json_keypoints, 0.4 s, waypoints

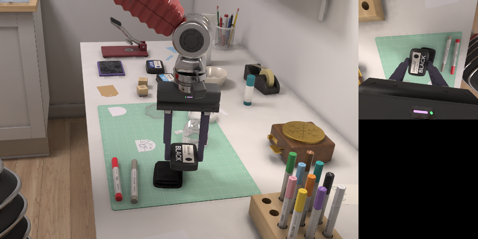R 323 -603 63, -1 0 -100, -54 84 0, 62. Camera -376 -991 577, 76 44 -47, 53 -85 6
{"arm": {"points": [323.4, -602.5, 183.2, 344.9, -637.1, 63.1, 300.3, -568.5, 63.2]}}

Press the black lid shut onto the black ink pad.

{"arm": {"points": [326.5, -607.2, 163.4, 336.0, -624.7, 39.9, 298.2, -565.4, 49.0]}}
